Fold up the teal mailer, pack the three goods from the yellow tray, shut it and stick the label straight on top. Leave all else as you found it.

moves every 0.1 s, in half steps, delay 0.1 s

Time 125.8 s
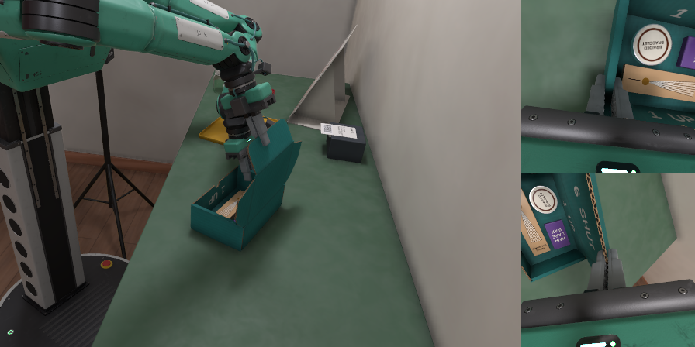C533 R514619462552581473571441462002e431541408 L510671504530594484453500412010e494596603

R495530495453502419500
R500532494453502419500e536602553
R506532492456502422500e523654533 Le500502498
R507530488459502426500e503670522
R505526486462502431500e488662519
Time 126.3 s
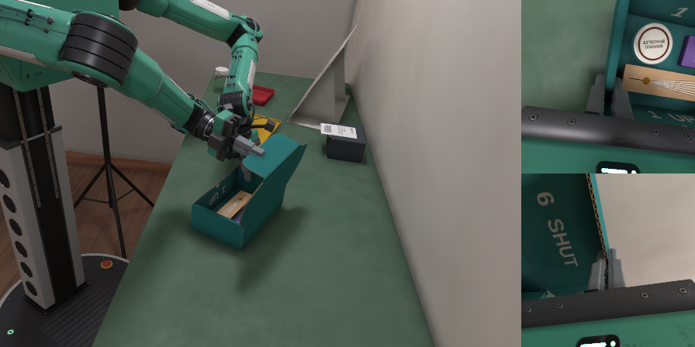C533 R514627463589507454506400497002e438560420 L510671504529594484453500412010e494597603

R503518489473504449500e478632512
R497500495497504495500e469574468
R489480499521504542500e468508430
R487466497535504567500e475464426
R489464497539502575500e483448440
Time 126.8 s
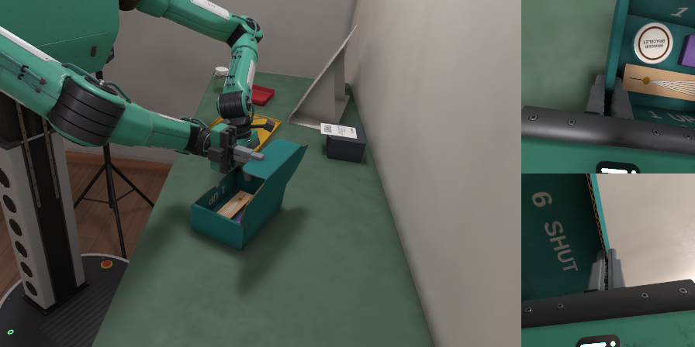C533 R514628463589501454501400500002e432585415 L510671504530594483453499412010e494596603

R493468498538502571500e487452456
R498472499532502562528e490462469 L500498502502500501526
R498482499519500536500
hold
R498498499500500500500 L496498499
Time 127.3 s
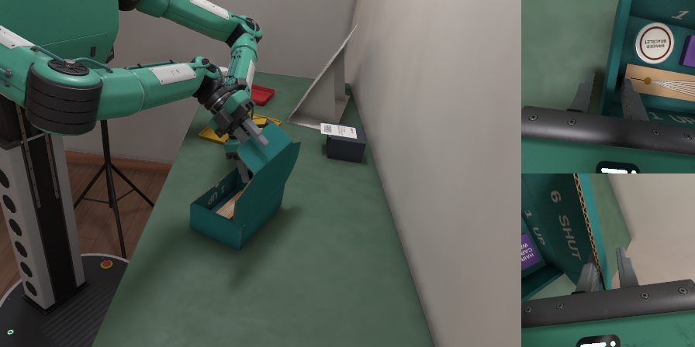C533 R513622463573556462550417474030e428574404 L510671504530594484453500412036e494597603

R490494500 L496490499
R461476516 L496448501
R429460522504500499500 L503404505496508501500
R424472486523496509500e457492436 L517392518487536507500
R435490438540494521500 L531398532481562513500e477406588
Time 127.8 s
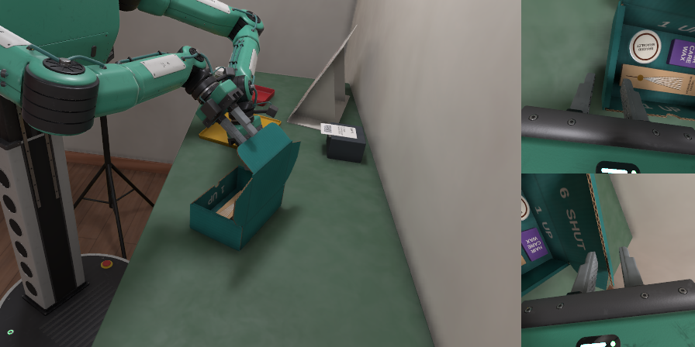C533 R504617466573558464551419471030e427572402 L511658505528594480447497415036e495592606

R447500419547492523500 L537410532476570512500e470412580
R453504419547492523500 L540422527476570510500
R464508420548490525506 L544434520477570506500
R478516421551486531500 L549446508479574497500
R493524421556480533500 L554456495481580488500
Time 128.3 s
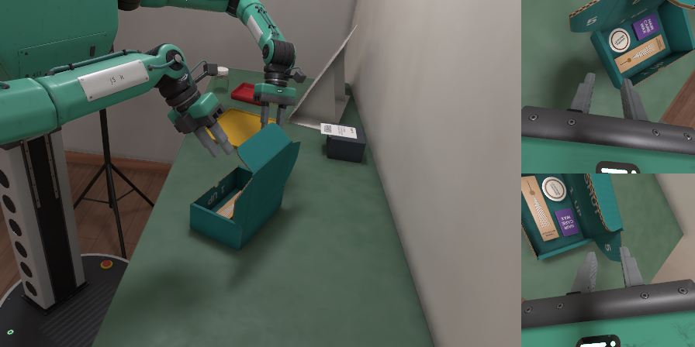C533 R492618444558582501570451448036e402574375 L523636513497588452408478466036e488573624

R521532429560476532500 L557468480481584480500
R544542437559474531500 L561478470480584476500
R546548470545478522500 L549498463482572478500
R535552501526486512500 L531518459485558481500
R521554526510494506500 L502540460493532487500e524526447
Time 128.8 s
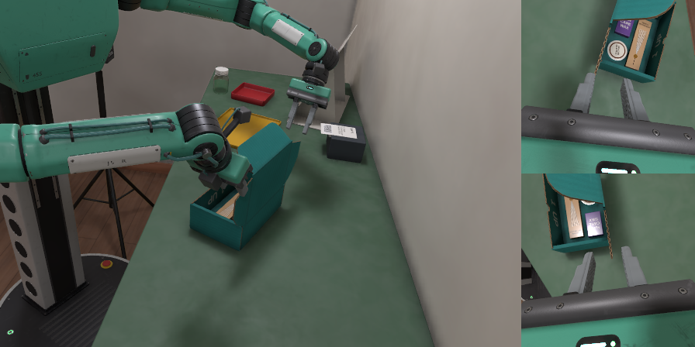C533 R500630429530582550587498452036e393584372 L538632506474581447408496539036e495579612

R513548534502498501464 L481548466499510494464e514522464
R504528524 L480530478500500498500e507518478
L490510492e503508489
hold
hold
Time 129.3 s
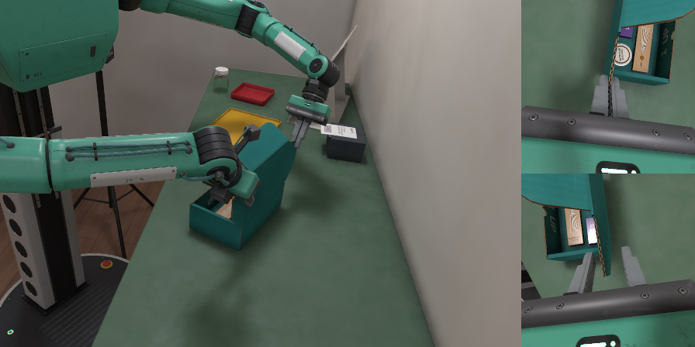C533 R503639435528581552588500453032e398590377 L536640500472581448412500547002e498583604

R498500499
hold
hold
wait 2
R489500505500528500500 L488500503500474500500
R480500511500556502500 L479500505500446500500
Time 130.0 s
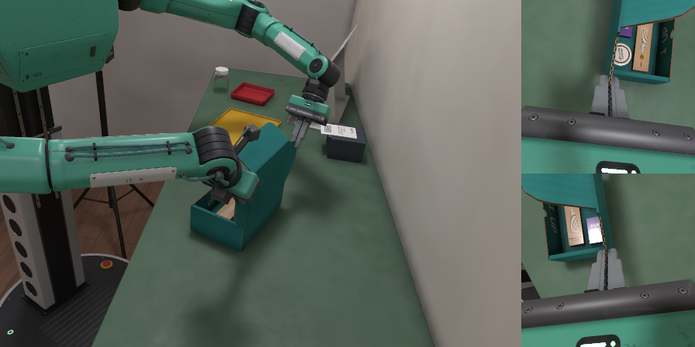C533 R503639434528581552588500453002e398590377 L537640500472581448412500547002e498583604

R474502519500566502500 L468500506500432498500
R479502522500568502500e479530499 L470500503500428500500
R483502523499570502500e485576524 L473500499502430500500
R491502521499570502500e497598546 L476500494502432500500
R495502520500566502500e510590557 L475502492500436500500e494524500
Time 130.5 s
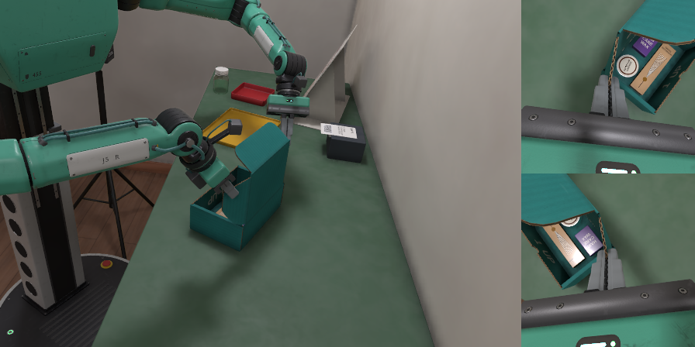C533 R499638439553580527546499411002e390597375 L530640501507581441401500488002e491579618

R496502524501568504500e527568559 L475502490500434500500e493558487
R497504528501574504500 L474500486500426502500e493592465
R500504531500582502500 L475502482500418500500e500604440
R499508529499580496500 L475504482495420495500
R494512526497566486500 L474508488491432488500
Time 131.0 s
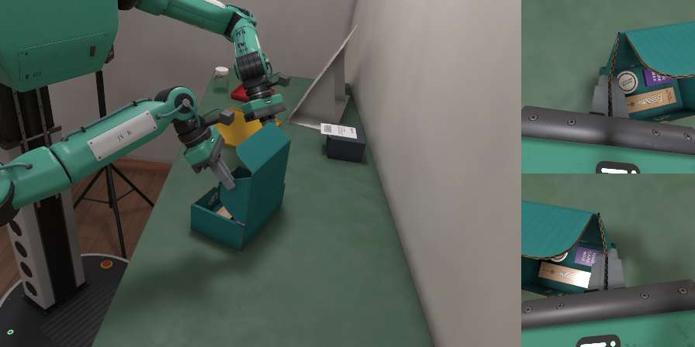C533 R498638446559580486478499402002e398614392 L524640498543580459431500428002e490595612

R477524524488542470500 L468518502481456472500
R462534520481518457500 L461530516473482457500
R453546518478506452500e455540501 L456538523474496453500
R456552515476504452500e455538503 L460544522473498451500
R465558509474500455500e461534508 L470550520475502451500e445540526
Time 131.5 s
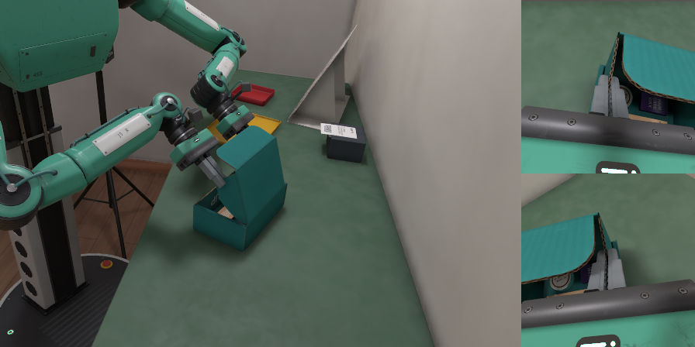C533 R492644454574552457449502414002e397625402 L515646499576553463458497409002e481612611

R472560503476498461500e467530508 L475550516481504455516e453534518
R481542499486500479500 L486532512489504474500
L488512509
R497512495 L460494522
L434484541
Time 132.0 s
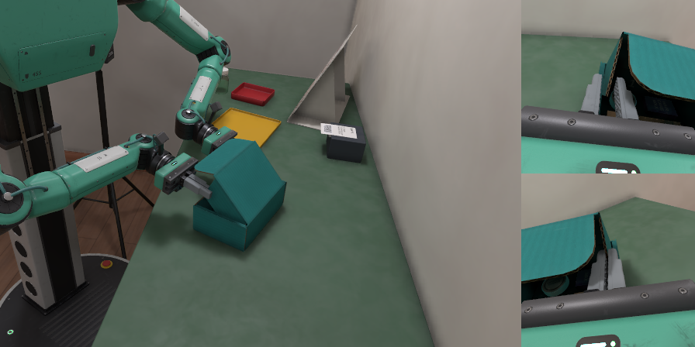C533 R486653456587517453452503412002e390631403 L509655503587520455455497411018e470619616

L466482570502500501500
L516484587507504504500e511402569
L533472560530520513500
L525454525553536522500
L509448504558538525500
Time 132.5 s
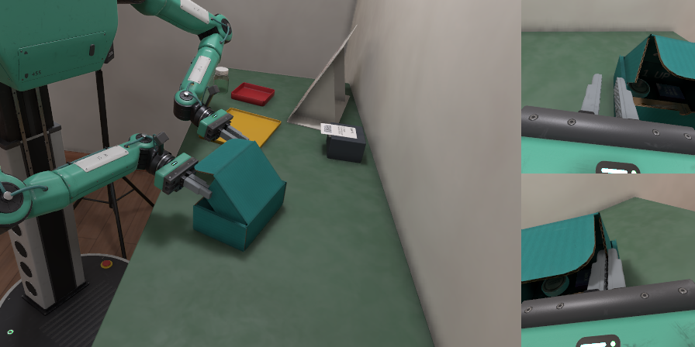C533 R486653457587517453452503413002e390631403 L505650519583529452449504414018e471599630

L501454496551534522500
L501458496547532521512
L500464492545534522500
L496468484547538523500
L493472479545538524500
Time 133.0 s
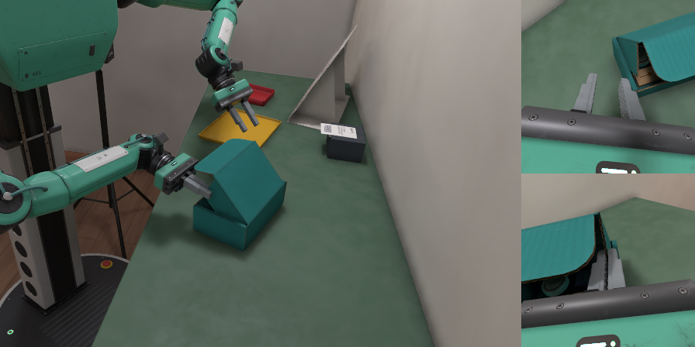C533 R486653456587517453452503412002e390631403 L507638519556568453421525444030e477576635

L487482458547546530500
L478494429550560537540
L471498410550568543540
L470498404549568546535
L470500406548568544500
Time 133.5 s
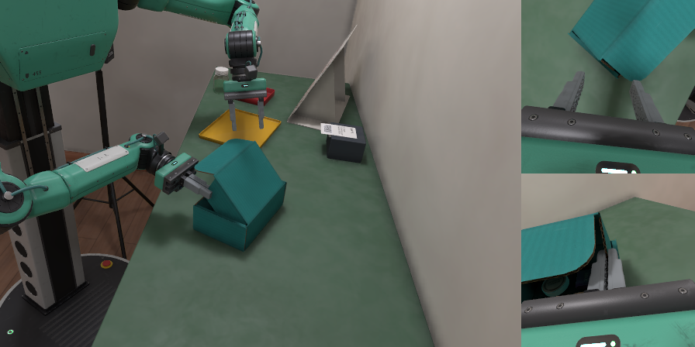C533 R486653457587517453452503413002e390631403 L504634505511596473401511498071e494585612

L472500412548564542500
L474510428537550532500e533510343
L479528448521530517500e512512398
L484544467510514508500e500518442
L486550479
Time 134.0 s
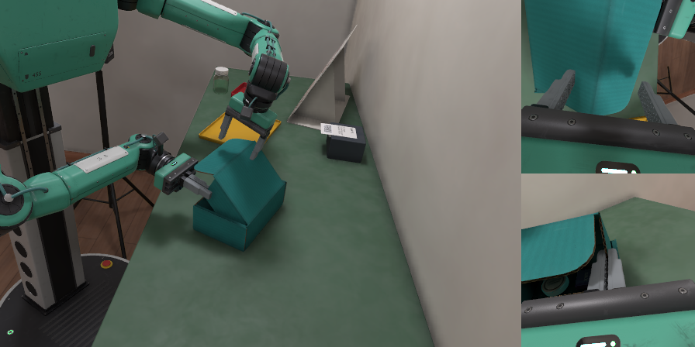C533 R486653456587516453452503412002e390631404 L498637483474596513415471544086e506590569

L490536486
hold
L498504499
L498504499
R497508495504502509516
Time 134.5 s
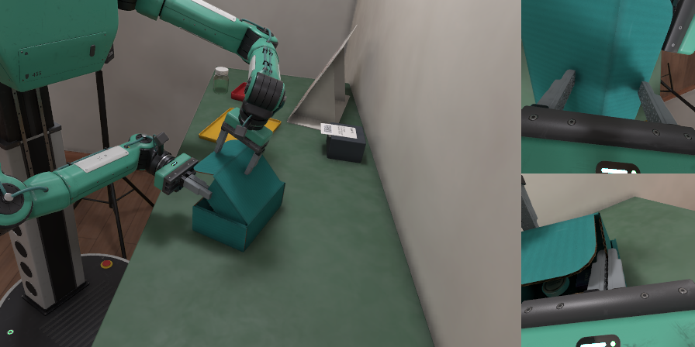C533 R486653456587517453452503413002e390631404 L496644480473595515416469545086e506593565

hold
R497506495
R470492512
R430484534500500502500e482512502
R420484503500498502500e467502475
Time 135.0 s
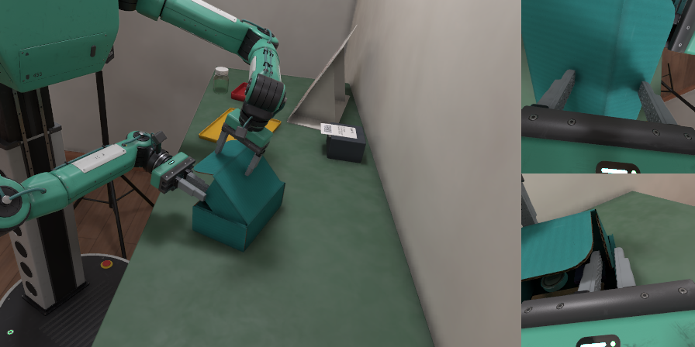C533 R482653458585521452451503413018e389632403 L496644480473595515416469545086e506593565

R433490447499496504500e445482437
R465500424500482525500e448448406
R497504437500462549500e471410392
R516502459499450562500e498388400
R520502474498446565532e515380418
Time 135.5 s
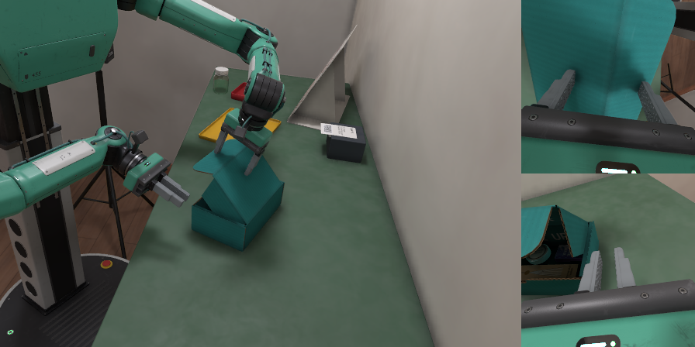C533 R472653446585543469470492405018e379622386 L496644480473595515416469545086e506593565

R523500486499442562500e529372435
R527502491498438556500e542370452
R530504497498432550500e550374471
R533508508498430540500e560386491
R534508514499430529540e564404509
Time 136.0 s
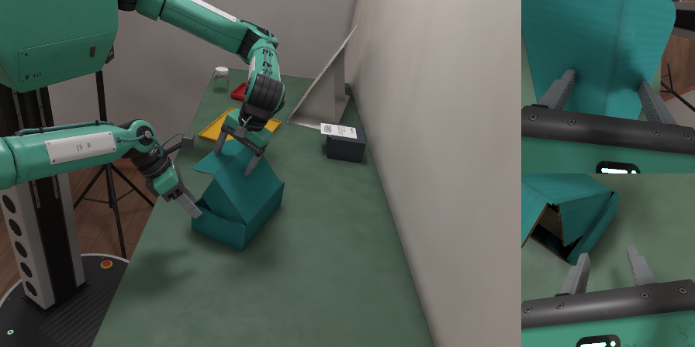C533 R480654442557581510534488407050e387589370 L496644480473595515416469545086e506594565

R533508518501432522540e563432521
R532510521502436516529e561454530
R530516519501438514500e557488537
R525524516501444512500e545524538
R514536515502460508500e531538532
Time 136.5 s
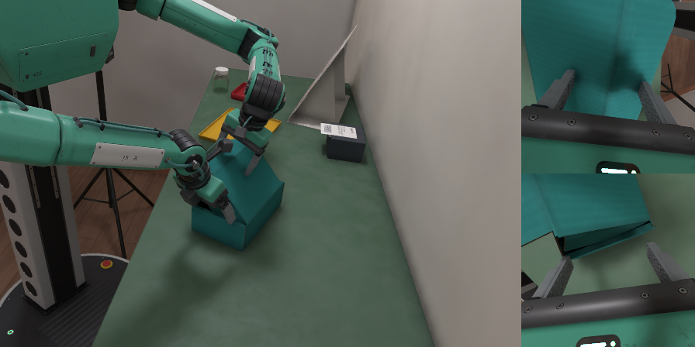C533 R489658447527590535582498443100e403572376 L496644480473595515416469545086e506593565

R504542509
R497532503500496500500
R496512501
R496506499
hold
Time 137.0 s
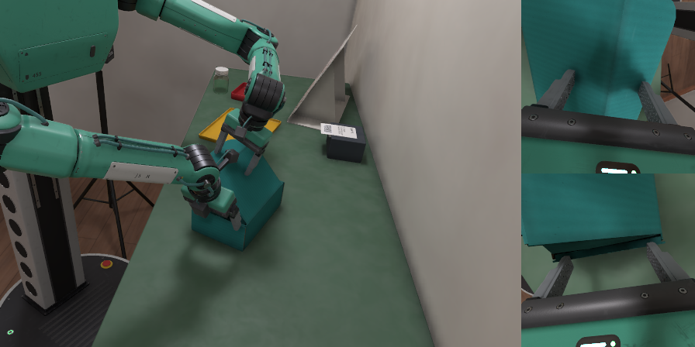C533 R491665448521590539589499454099e407579380 L496644480473595515416470545086e506594565

L498498500500500500488
L500506498492500485500
L501518496481498464479
L500520494474498455500
L504516493474500455489
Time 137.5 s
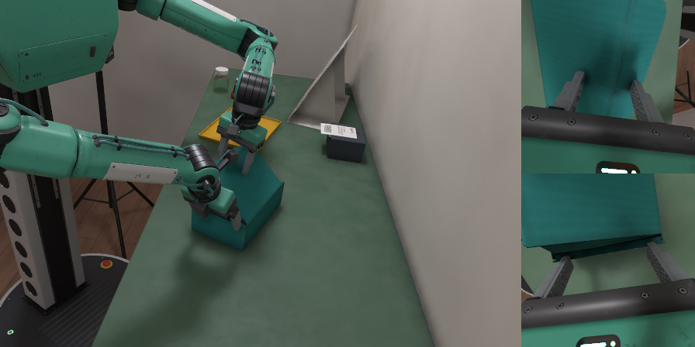C533 R491665448521590539589499455099e407579380 L496647479490599506412489546063e505594568

L507516494477500458500
L507518494480500460497
L503520495480500462500
L496524499481500464500
L490528502482500468500
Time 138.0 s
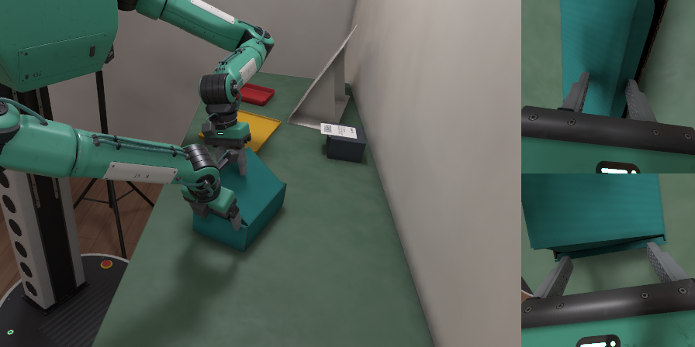C533 R491665448521590539589499454100e407579380 L497652479528595486416531544049e503596576

L490528502483500471508
L490526502486500479500
L489526505492500485500
L490520502496500491500e494510501
hold
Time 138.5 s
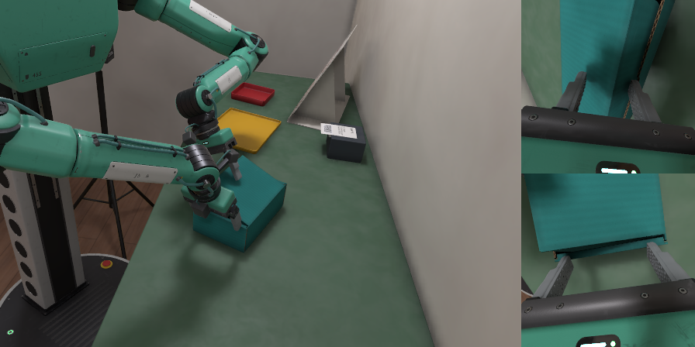C533 R491665448521590539589499454100e407579380 L495659480546585476424552540057e500603580

hold
L499500502
hold
L493494506511500518500
L486484512523500544500
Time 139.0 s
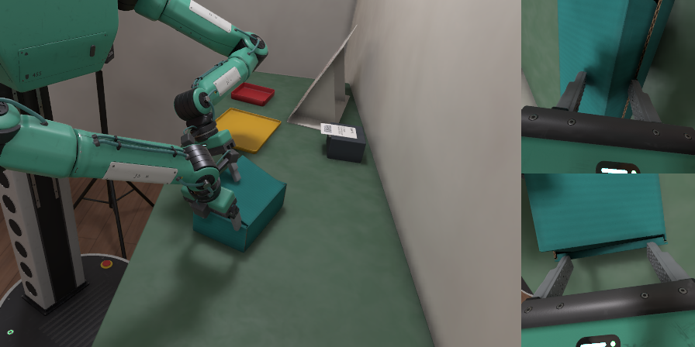C533 R491665448521590539589499454100e407579380 L494660480545586476424551540057e499603580

L481492513528500555500
L476514512528500553500
R495480497500510506500 L480530509520500538500
R497438488501528512500 L487538505511500520500
R499424478503550520500e499442488 L490532502504502509500
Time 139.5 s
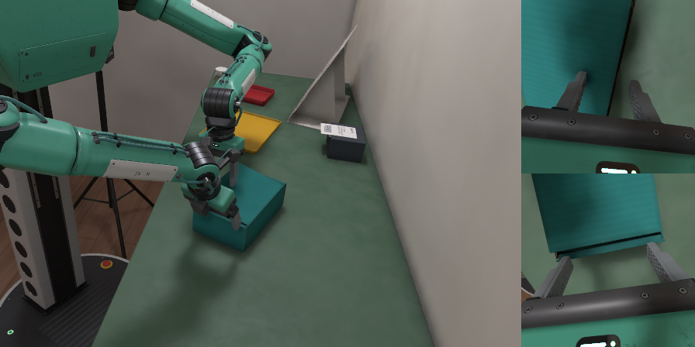C533 R491662447521590538586501449100e407578380 L490662483507600496412508546057e502600577

R498446468503572528460e505444495 L494522501
R501468463502584532460e511456503 L496512501
R502480460504588534460e509466504
R504484458504588534467e510470506 L502480508502498500500e506488500
R502482458502590534500e510472508 L508436516501498496500e512464514
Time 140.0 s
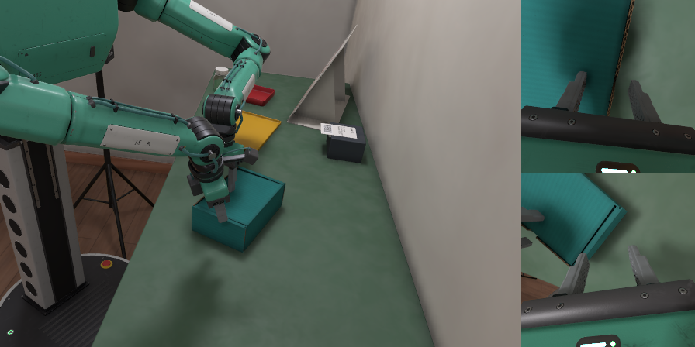C533 R492650438519594526528520406044e407564378 L490666483505600497412506547057e501602576

R500480461502588532500e513472509 L531424540494496485500
R495484464504588532500e513478511 L552458578491492473473
R498484476502564524500e511486510 L571484602489490466500
R500492490500528510500 L577494609488490462500
R500496498500506502500 L578494604488490460500
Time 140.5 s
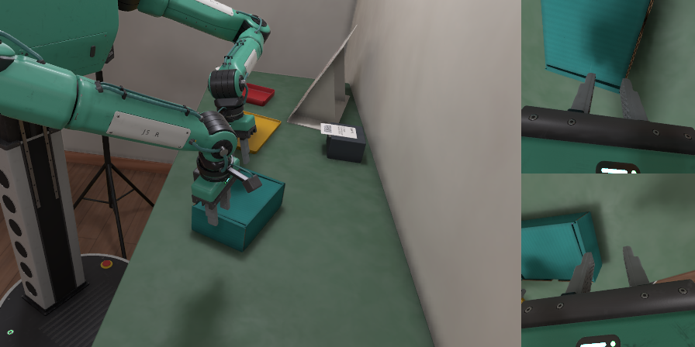C533 R493646429510598519455521413039e409556380 L503654501527596492413528540030e500592594

L575496601488492462500
L573494603488490462500
R496500499 L571492604488490462500
L573490603488490462500
L574490605488490462500
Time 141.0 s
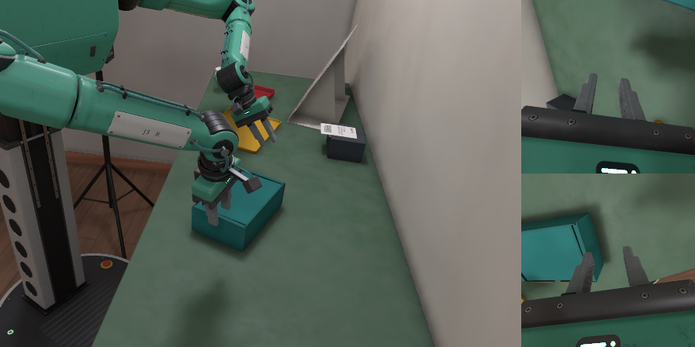C533 R493646428510598519455521413039e409557380 L524653530560579486426562527030e486581624

L571492604488490462500
L571490604488490462500
L571488604488490462500
L571488604488490460500
L570490606488490460500
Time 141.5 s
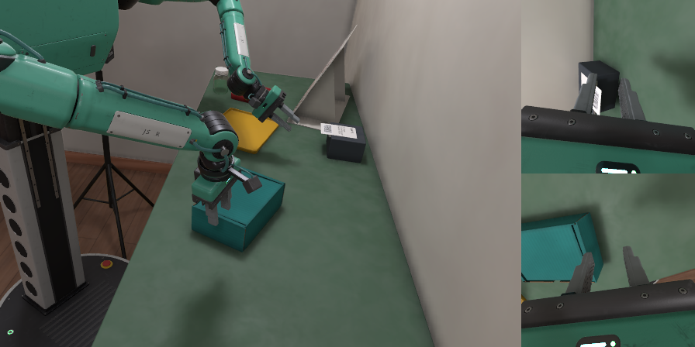C533 R493646428510598519455521413039e409557380 L545651559585550486451586513030e474570638

L568490607488490462500
L558510593490492468500
L541542566494494475500
L523546535496496484500e519542479
L507522511e516520484
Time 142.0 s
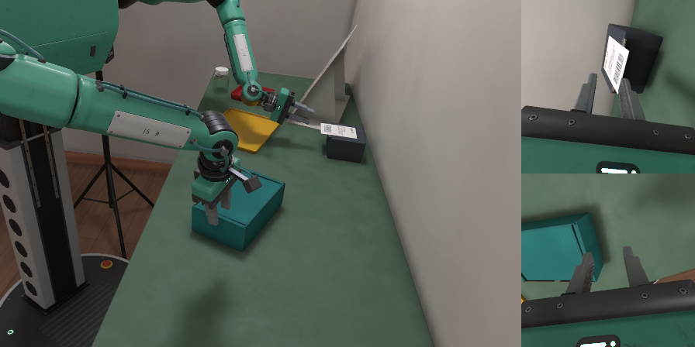C533 R493646429510598519455521413039e409557380 L560656583597523489478597503030e472571639

L498500499e505508495
Le501506498
hold
hold
hold
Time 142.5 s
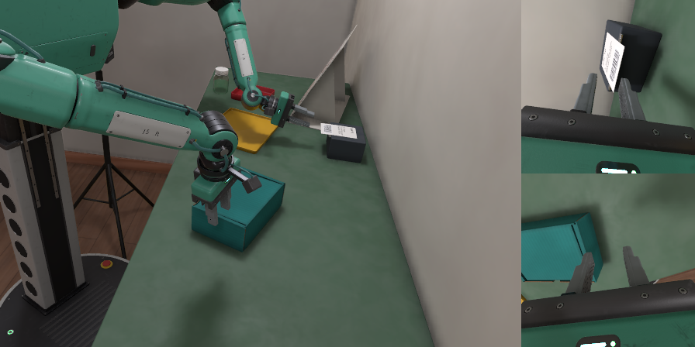C533 R493646428510598519455521413039e409556380 L561657584597521489479598502030e474573638

R498500500
R498500500
hold
hold
L524512496498500482500
L548524492496500468500
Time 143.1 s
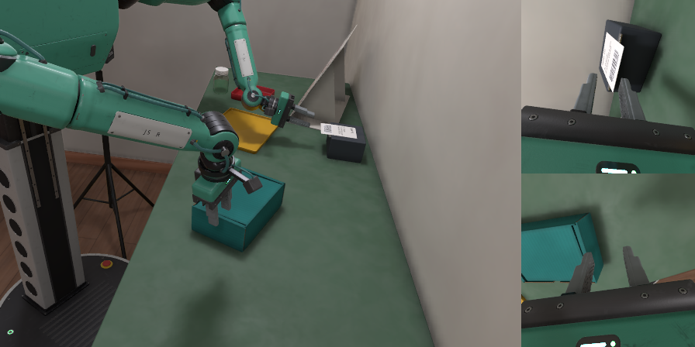C533 R493646429510598519455521413039e410557380 L561657584597521489479598502030e474573638

L553520489496500476500
L546506493500500492470
L524498496500500498500
hold
hold
